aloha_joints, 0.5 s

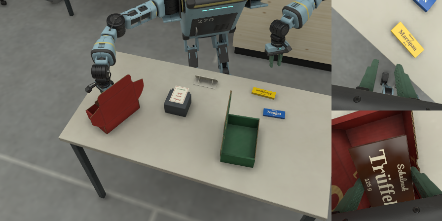R joints 127 69 -110 57 -81 83 42, 502 -650 112, 0 0 -100, -81 -58 -1, 84. L joints 146 51 -121 121 -89 70 68, 473 244 152, 20 1 -98, 3 -100 0, 32. Torso joints 403. Base. Camera 1684 -419 1445, -62 3 -78, 14 99 -7
[2.548, 0.895, -2.111, 2.110, -1.558, 1.227, 1.195, 0.29, 2.221, 1.202, -1.915, 0.994, -1.417, 1.454, 0.724, 0.76, 0.403, 0.000, 0.000, 0.000]

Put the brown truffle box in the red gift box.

[2.547, 0.896, -2.111, 2.111, -1.558, 1.227, 1.194, 0.29, 2.070, 1.169, -1.910, 0.944, -1.371, 1.321, 0.691, 0.74, 0.403, 0.000, 0.000, 0.000]
